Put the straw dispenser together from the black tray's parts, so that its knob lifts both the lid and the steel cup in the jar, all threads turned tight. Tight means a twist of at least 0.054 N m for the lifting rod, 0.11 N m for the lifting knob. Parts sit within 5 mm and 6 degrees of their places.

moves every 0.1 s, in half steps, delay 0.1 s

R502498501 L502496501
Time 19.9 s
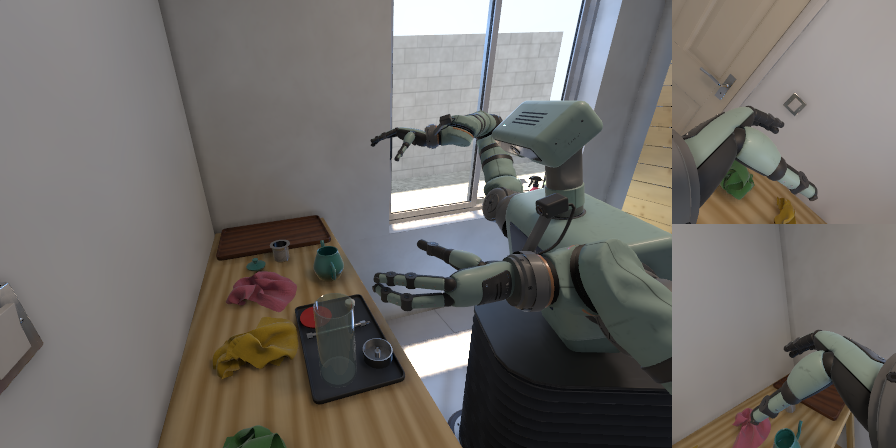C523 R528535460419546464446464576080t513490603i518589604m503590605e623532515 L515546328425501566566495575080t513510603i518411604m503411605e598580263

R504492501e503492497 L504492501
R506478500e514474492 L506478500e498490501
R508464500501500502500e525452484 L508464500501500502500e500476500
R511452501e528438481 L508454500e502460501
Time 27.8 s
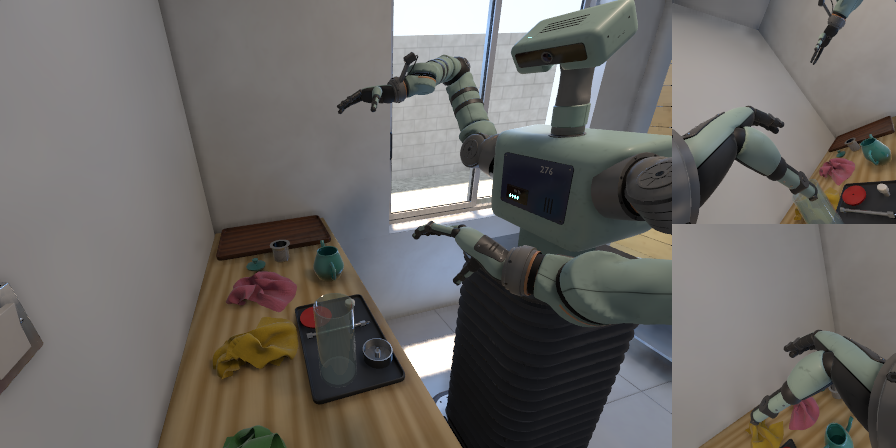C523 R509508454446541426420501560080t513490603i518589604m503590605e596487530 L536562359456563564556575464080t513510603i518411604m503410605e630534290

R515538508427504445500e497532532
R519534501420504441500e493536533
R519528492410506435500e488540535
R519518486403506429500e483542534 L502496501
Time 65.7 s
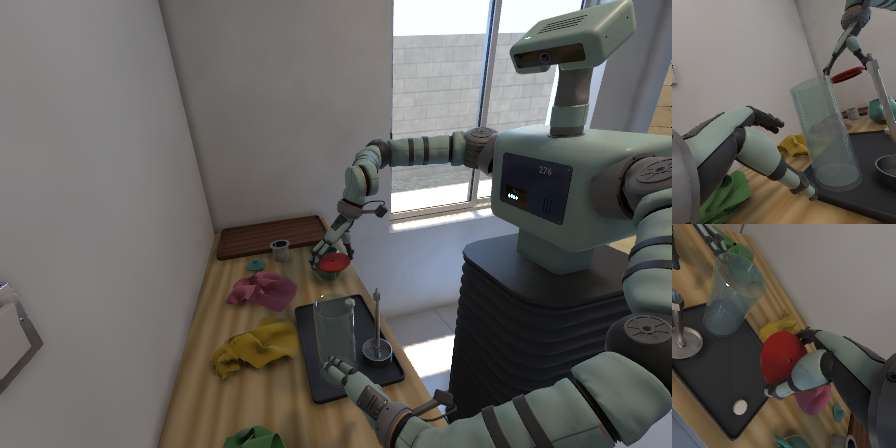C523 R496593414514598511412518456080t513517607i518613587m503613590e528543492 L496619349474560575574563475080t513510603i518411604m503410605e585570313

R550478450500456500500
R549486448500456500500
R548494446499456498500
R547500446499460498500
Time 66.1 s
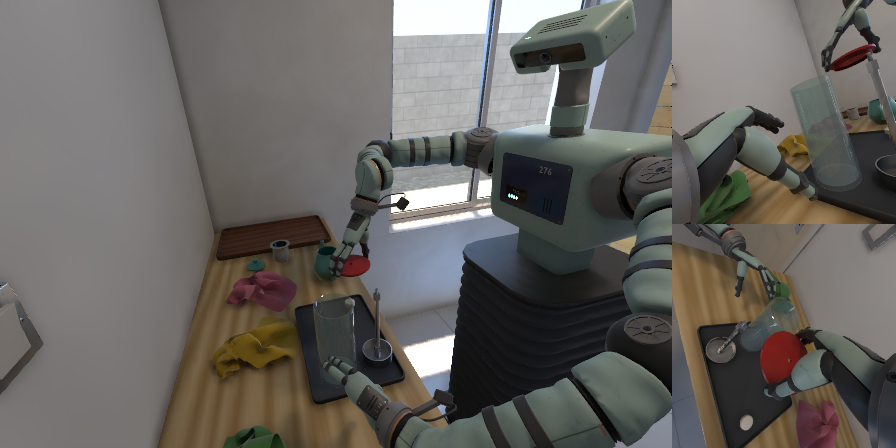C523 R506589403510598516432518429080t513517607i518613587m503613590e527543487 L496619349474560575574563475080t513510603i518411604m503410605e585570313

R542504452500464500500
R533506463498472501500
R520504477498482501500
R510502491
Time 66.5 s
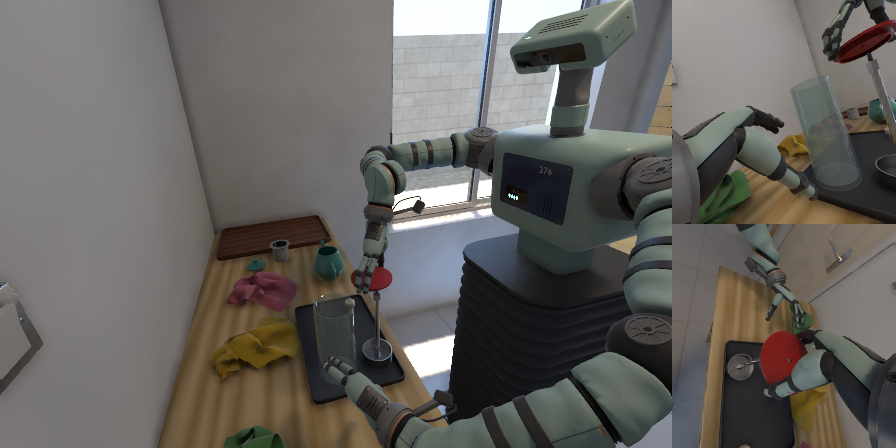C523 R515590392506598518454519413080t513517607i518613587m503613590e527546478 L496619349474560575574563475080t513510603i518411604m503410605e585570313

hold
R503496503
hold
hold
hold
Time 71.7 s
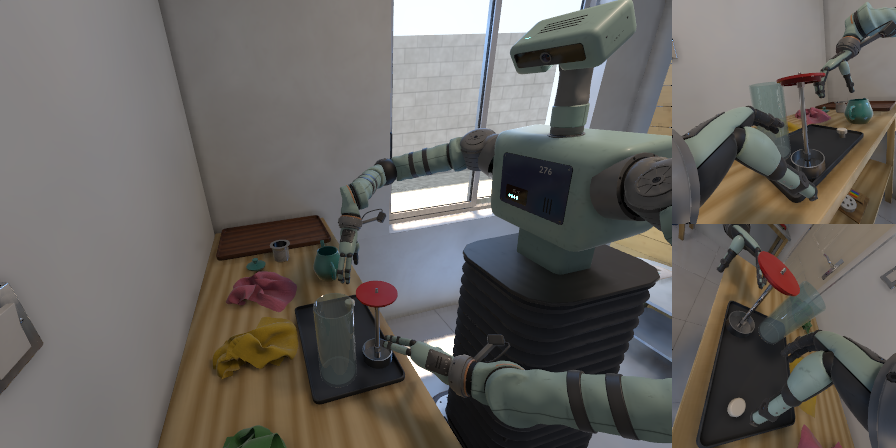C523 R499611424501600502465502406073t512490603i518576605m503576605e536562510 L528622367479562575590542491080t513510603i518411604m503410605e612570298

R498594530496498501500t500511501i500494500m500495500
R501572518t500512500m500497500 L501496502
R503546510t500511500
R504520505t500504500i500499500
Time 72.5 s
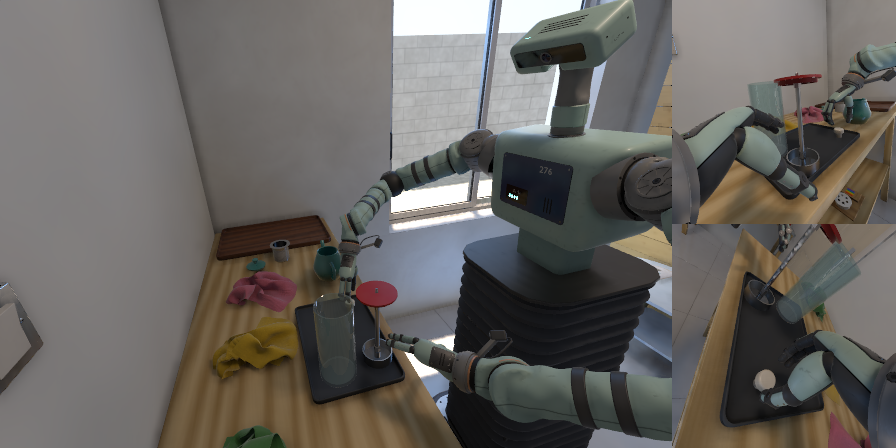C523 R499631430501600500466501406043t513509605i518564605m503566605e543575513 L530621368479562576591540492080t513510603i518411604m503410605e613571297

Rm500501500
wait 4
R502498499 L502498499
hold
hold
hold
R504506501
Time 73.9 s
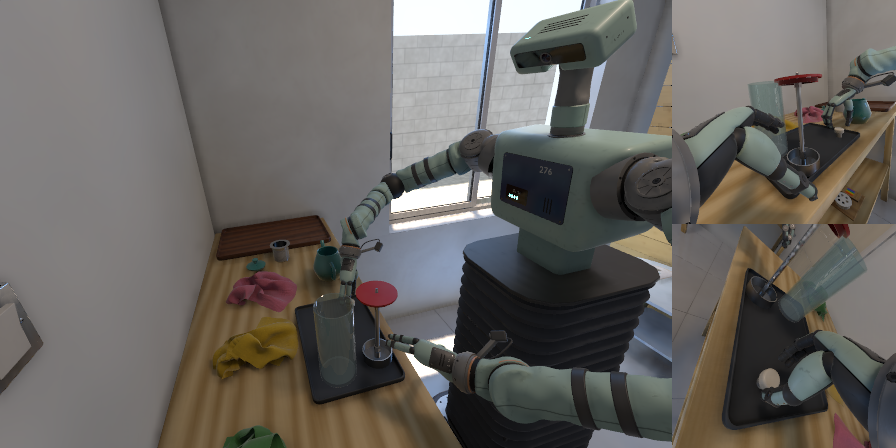C523 R499635429500600500466500406044t513511605i518567606m503568605e543577512 L530622368479562576591540492080t513510603i518411604m503410605e613571297

R502512501
R502504499
hold
hold
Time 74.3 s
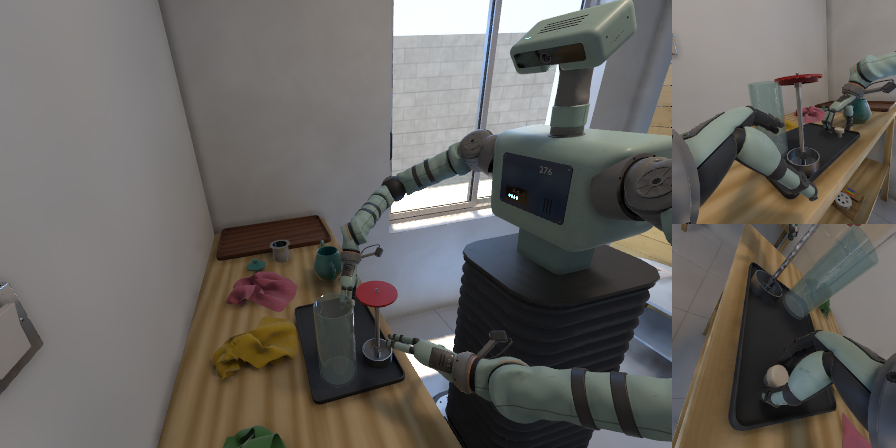C523 R499638429500600500466500406044t513511605i518567606m503568605e544579512 L530622368479562576591540492080t513510603i518411604m503410605e613571297

hold
Rt500505500i500495500m500495500
hold
Rt500505500i500495500m500495500
Rt500505500i500494500m500495500
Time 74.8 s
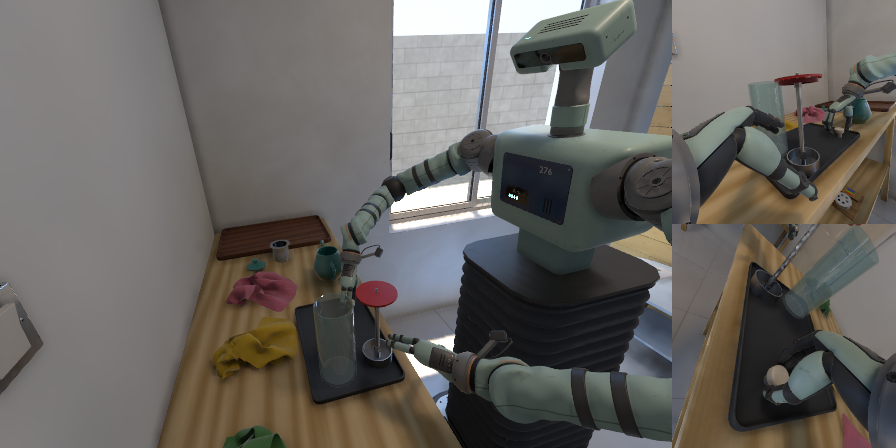C523 R499639429500600500466500406036t513515605i518563606m503563605e544579511 L530622368479562576591540492080t513510603i518411604m503410605e613571297

Rt500504500i500493500m500495500
Rt500505500i500494500m500495500
Rt500505500i500493500m500495500
Rt500505500i500493500m500495500
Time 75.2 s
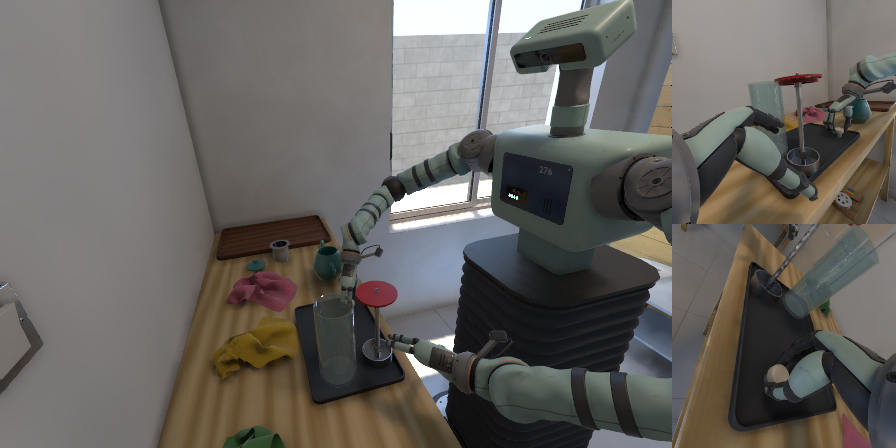C523 R499638429500600500466500406025t513519605i518557606m503558605e544579511 L530622368479562576591540492080t513510603i518411604m503410605e613571297

Rt500502499i500497499m500499500
Rt500509498i500495498m500499499
Rt501516496i500492497m500497499
Rt501519495i499489496m500495498
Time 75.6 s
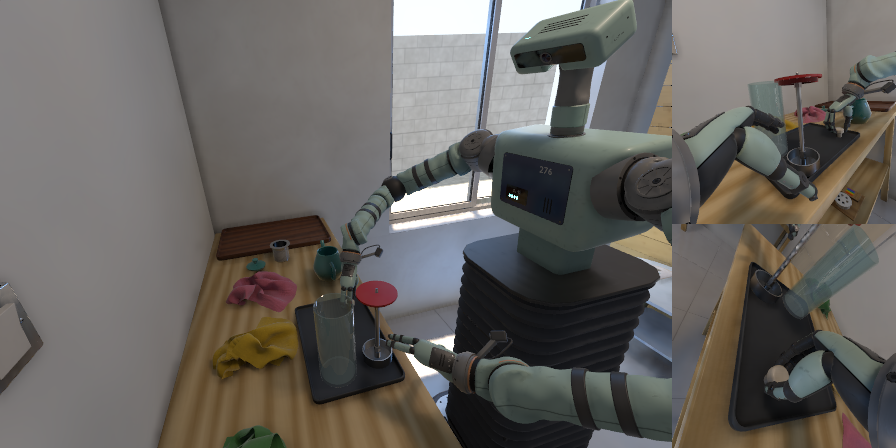C523 R499638429500600500466500406023t513520605i518554606m503557605e544579511 L530622368479562576591540492080t513510603i518411604m503410605e613571297

hold
Ri499488496m501494498
hold
hold
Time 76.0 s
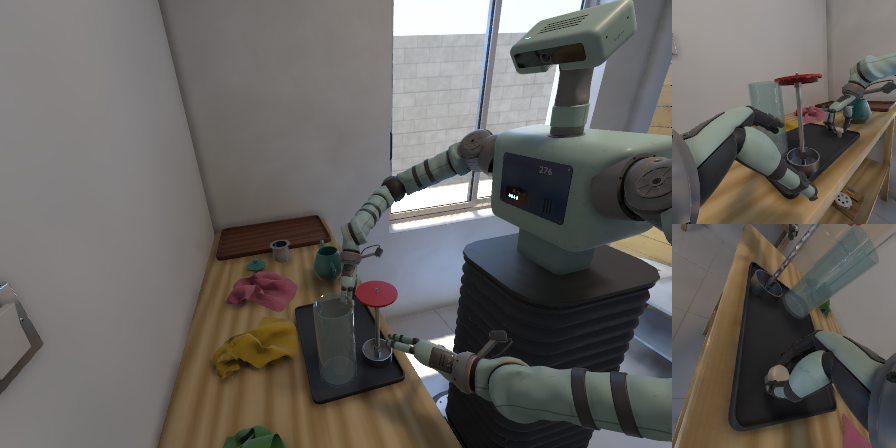C523 R499639429500600500466500406021t513521605i517554605m503556605e544579511 L530622368479562576591540492080t513510603i518411604m503410605e613571297

Rt503518495i500490497m500494498
hold
hold
Rt501517495
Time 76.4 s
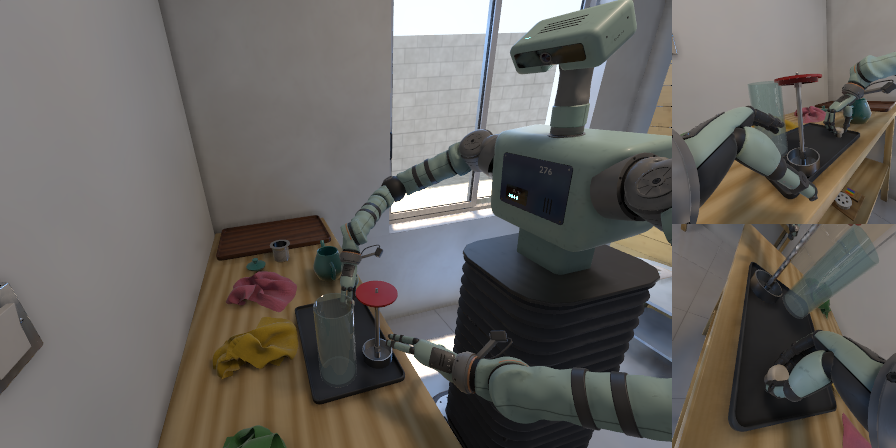C523 R499638429500600500466500406021t514521605i518554605m503556605e544579511 L530622368479562576591540492080t513510603i518411604m503410605e613571297

hold
Rt500517495i499492498
hold
hold
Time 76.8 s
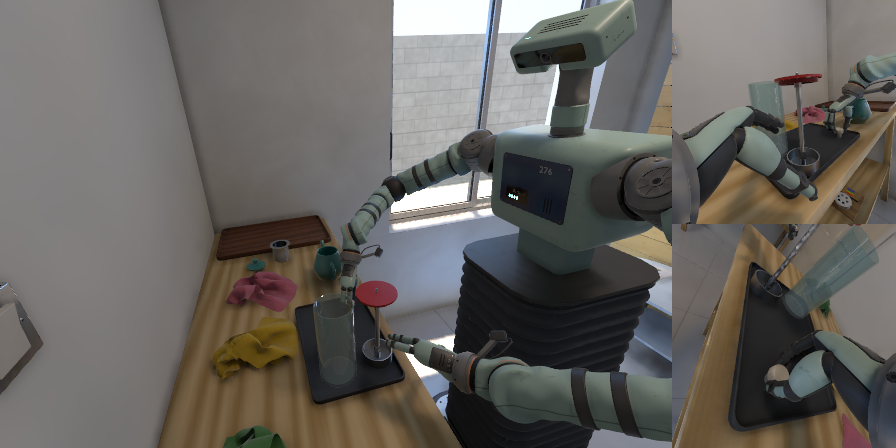C523 R499638429500600500466500406021t513522605i518555606m503556605e544579511 L530622368479562576591540492080t513510603i518411604m503410605e613571297

hold
R502488501t502516495
R502478501500498500500
R502462501
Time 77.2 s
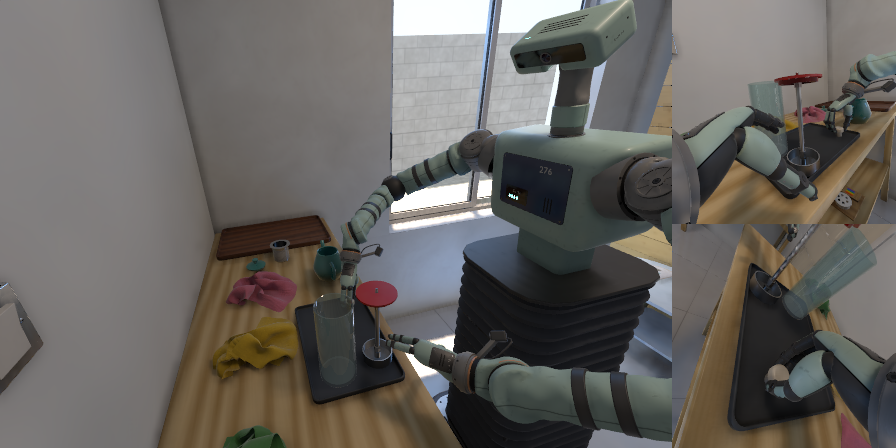C523 R499637429500600500466500406021t513522604i518555606m503557605e544578512 L530622368479562576591540492080t513510603i518411604m503410605e613571297

R505448503500494500500t500516496
R513430502500480500500
R520416496500468500500t499516496
R523412485502464499500
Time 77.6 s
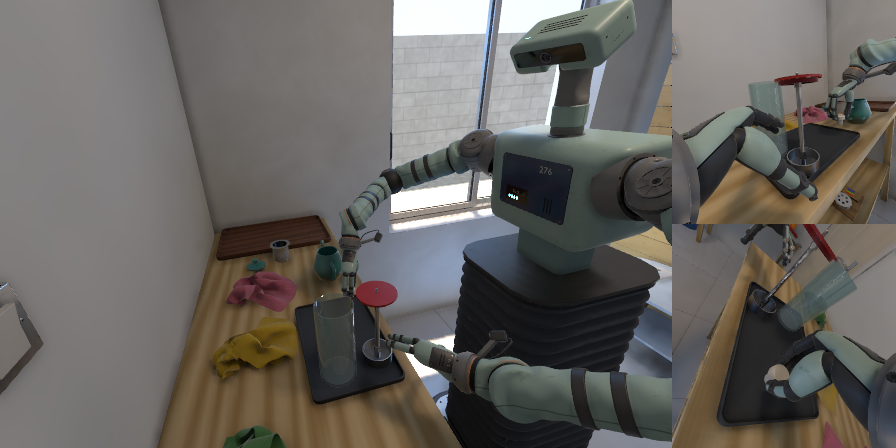C523 R500625429499600500476500403021t513522605i518555606m503557605e542573514 L530622368479562576591540492080t513510603i518411604m503410605e613571297

R521414471502464499500
R517418459499464498500
R516420449499464498500
R518424440500464500500
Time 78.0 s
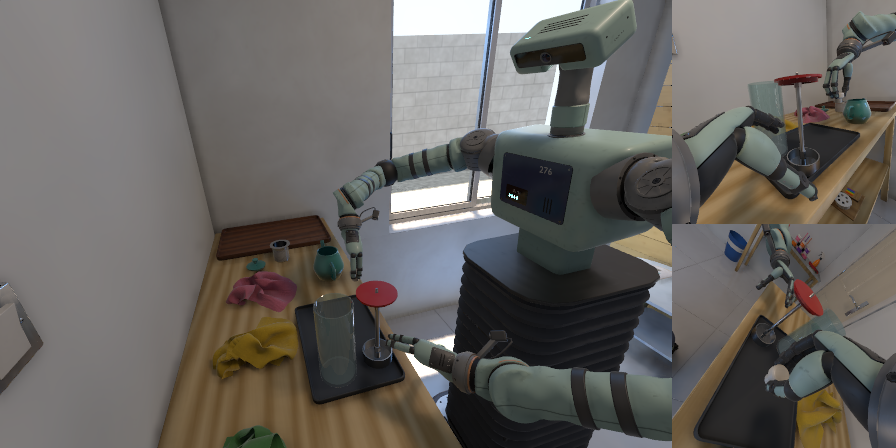C523 R504609424499600500500500400021t513522605i518555606m503557605e537564511 L530622368479562576591540492080t513510603i518411604m503410605e613571297

R518430436500464500500
R517438430500466500500
R516444426500466500500
R518454421500464500500
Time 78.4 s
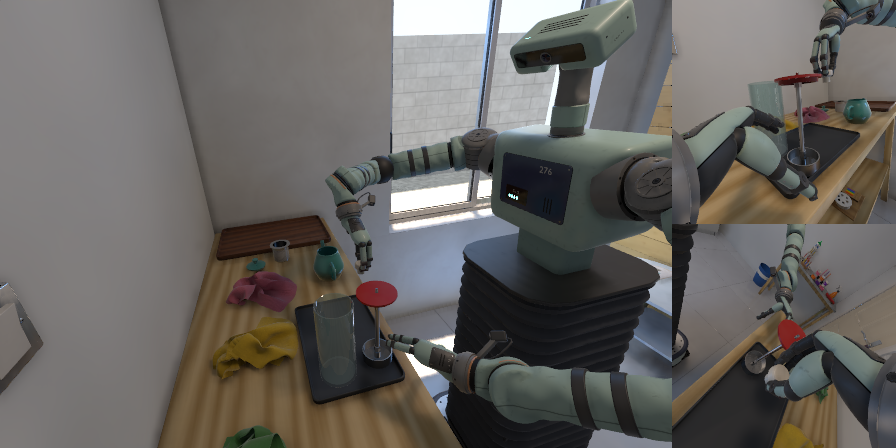C523 R507593407500600501530501405021t512522605i518555606m503557605e530557496 L530622368479562576591540492080t513510603i518411604m503410605e613571297

R520464421500464500500
R521478425500464500500
R524490432498466501500
R519498452498476501500
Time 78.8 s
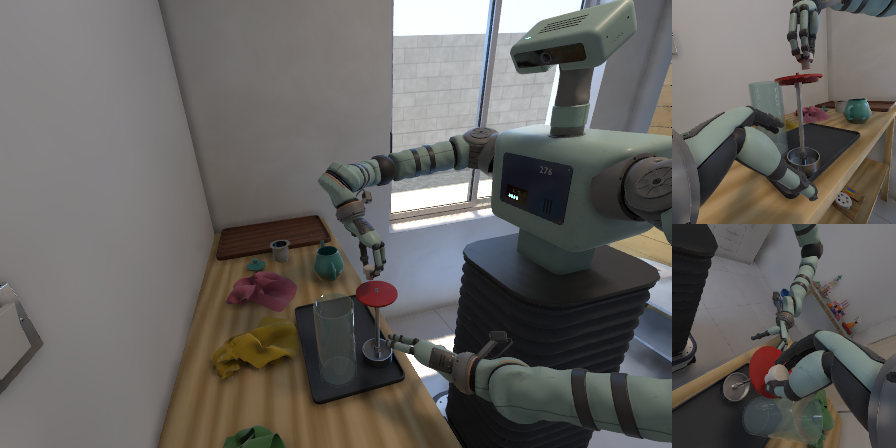C523 R511587392500600501552501415021t512522605i518555606m503557605e528552475 L530622368479562576591540492080t513510603i518411604m503410605e613571297

R513502473500484500500
R507502489
R504500499
hold
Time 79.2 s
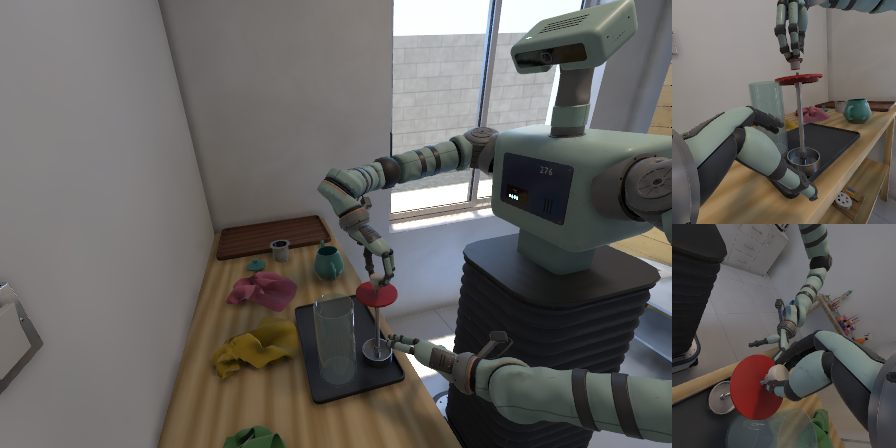C523 R513587384500600501563501423021t512522605i518555606m503557605e529552464 L530622368479562576591540492080t513510603i518411604m503410605e613571297

hold
hold
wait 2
R502496506
hold
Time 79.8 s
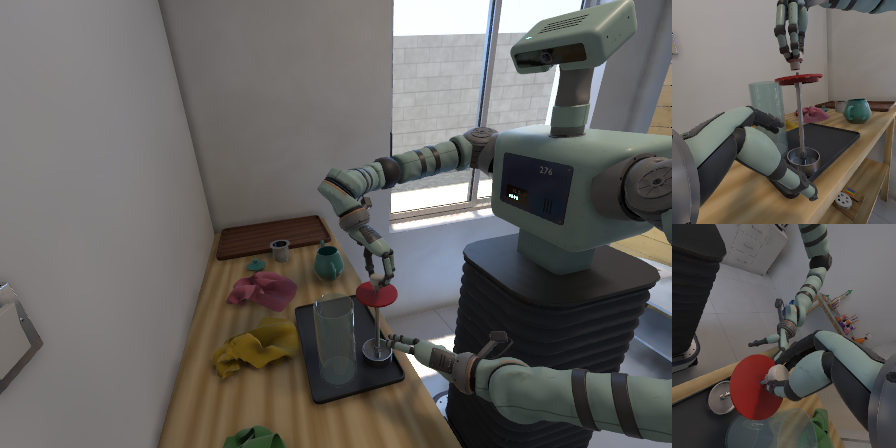C523 R513587384500600501563501423021t512522605i518555606m503557605e529552464 L530622368479562576591540492080t513510603i518411604m503410605e613571297

hold
hold
R501498504 L513496488
R500500506 L529494471
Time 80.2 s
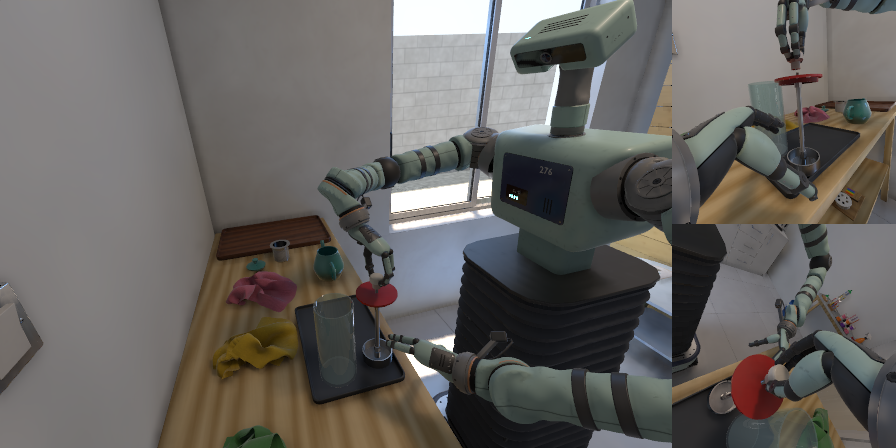C523 R513587384500600501563500423021t512522605i518555606m503557605e529552464 L530622368479562576591540492080t513510603i518411604m503410605e613571297

R502500508 L550490450
R504500507502500499500 L565484430500498500500
R504502505 L571474418502496499500
R502504501 L570464414502492499500
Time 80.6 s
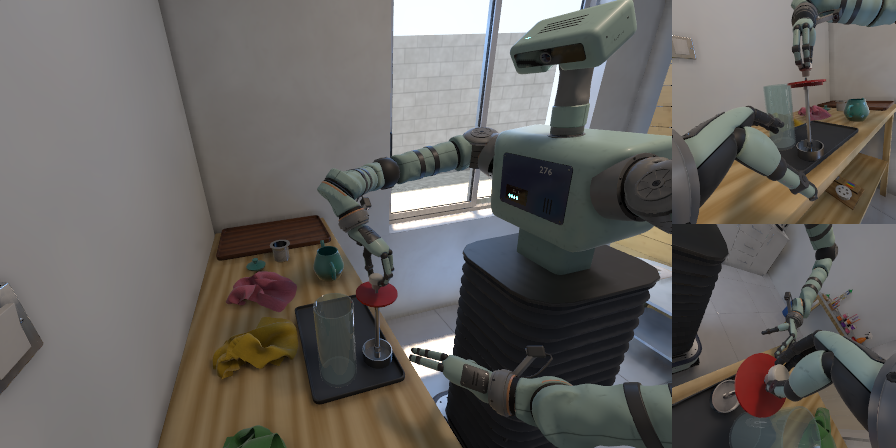C523 R513588385500600502563501423021t512522605i518555606m503557605e529552465 L541619354478562575591540493080t513510603i518411604m503410605e622563293

R501506502 L556450423503484497500
R501506504 L537440437507474496500
R499510504 L512440465510462497500e546448499
R499512502 L491448492510456497500e536478502
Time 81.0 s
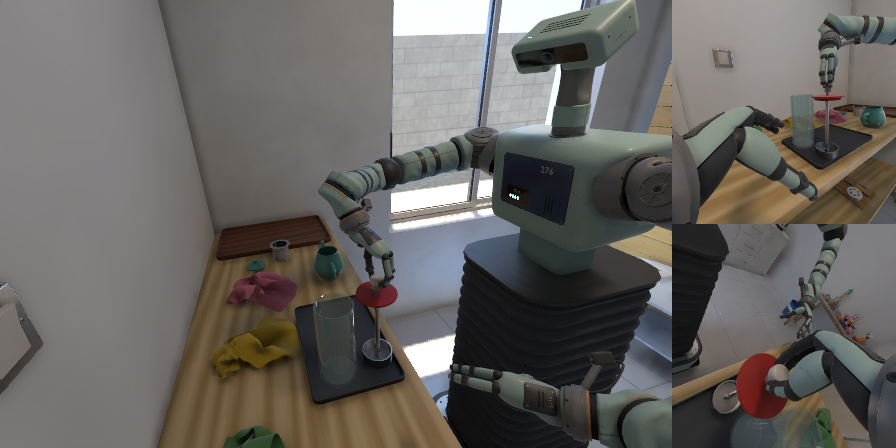C523 R514589385500600501563501422021t512522605i518555606m503557605e529553465 L551608338468560573592538509080t513510603i518411604m503410605e637547290

R499510502 L479464515511456495500e521508502
Rt503516496 L477478528511458497500e500522500
L478490538511458497500e461516497
L477496540509458495500e424500496
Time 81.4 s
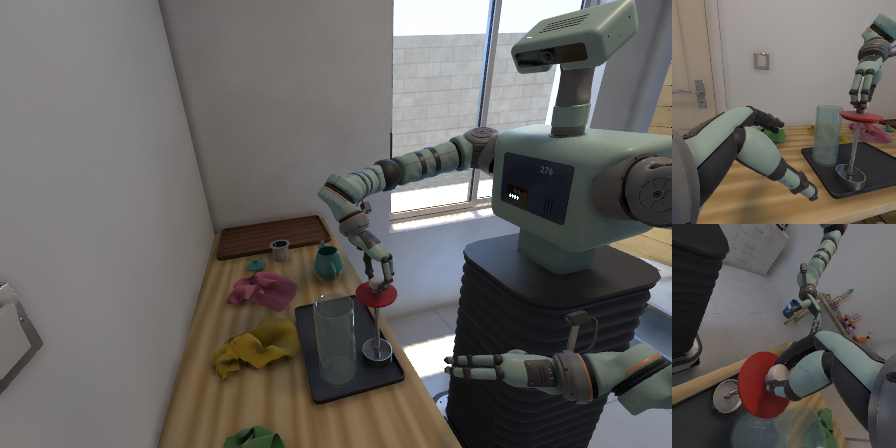C523 R513591385501600502563501423021t513522605i518555606m503557605e529554465 L546602341447555564585534541080t513510603i518411604m503410605e641546290

L477502540508458493500e406508501
Rt501516496 L474508545508456493500e405542510
L474514552508452493500e401576524
L477520555509452495500e401594538
